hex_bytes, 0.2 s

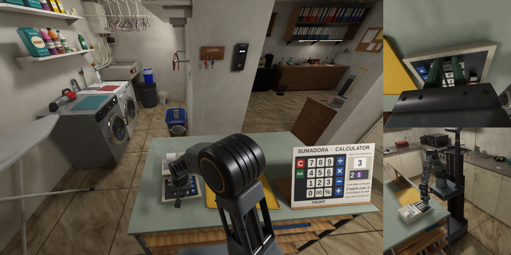R -50 645 361, 0 100 0, -99 0 -15, 23. Base. Camera 702, 0 57 82, 100 0 0

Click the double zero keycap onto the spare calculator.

8008037E9800800800A67800800800
